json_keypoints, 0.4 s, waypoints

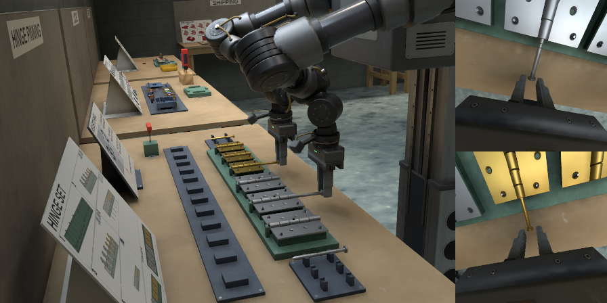R 287 -176 36, 1 0 -100, 6 -100 0, 22. L 248 86 37, 0 0 -100, 6 -100 0, 22. Base. Camera 652 1135 514, -14 -94 -31, -98 17 -6
{"right": {"points": [286.1, -176.8, 156.0, 285.7, -155.1, 36.1, 288.4, -197.3, 35.9]}, "left": {"points": [248.1, 85.7, 156.6, 249.4, 64.7, 36.6, 247.0, 106.4, 36.6]}, "base": [0.0, 0.0, 0.000]}

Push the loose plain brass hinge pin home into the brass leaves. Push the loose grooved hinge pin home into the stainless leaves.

{"right": {"points": [279.7, -177.1, 155.9, 278.2, -155.7, 36.0, 280.9, -197.9, 35.9]}, "left": {"points": [238.3, 85.3, 156.4, 239.4, 64.6, 36.4, 237.0, 106.3, 36.4]}, "base": [-0.1, 0.0, 0.000]}
